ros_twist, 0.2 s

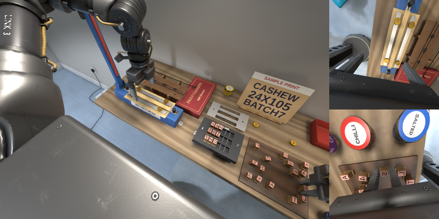R 453 -390 24, 0 0 -100, -100 -8 0, 27. L 431 330 209, 0 0 -100, 100 -2 0, 110. Base. Camera 114 38 621, 52 31 -80, 51 -86 0

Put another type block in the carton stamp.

right_twist: {linear: {x: 0.000, y: 0.000, z: 0.000}, angular: {x: 0.00, y: 0.00, z: 0.00}}
right_gripper: {position: 0.027}
left_twist: {linear: {x: 0.000, y: 0.000, z: 0.000}, angular: {x: 0.00, y: 0.00, z: 0.00}}
left_gripper: {position: 0.110}
cmd_vel: {linear: {x: 0.000, y: 0.000}, angular: {z: 0.00}}
